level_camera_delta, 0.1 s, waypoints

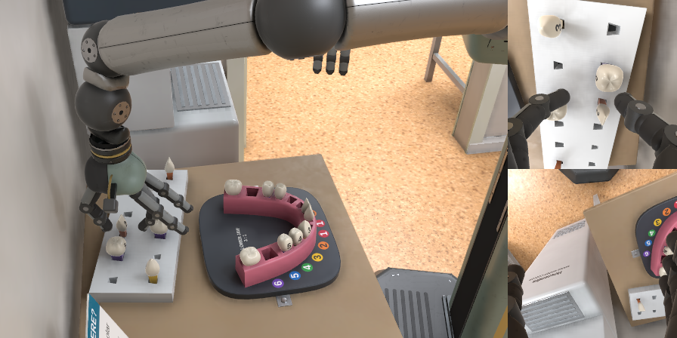R 153 519 1007, 0 100 0, -12 0 -99, 126, tips 0 -75 145, 23 74 147, 0 74 147, -23 74 147. L -201 689 704, 0 100 1, -100 0 -3, 41, tips 0 30 145, 23 -97 134, 0 -29 147, -23 -102 129. Camera 790, 1 63 78, 100 -2 0

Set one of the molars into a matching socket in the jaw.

R500500499500500500500 L479505494499501501501t500501500i500496496m500500500r500501500
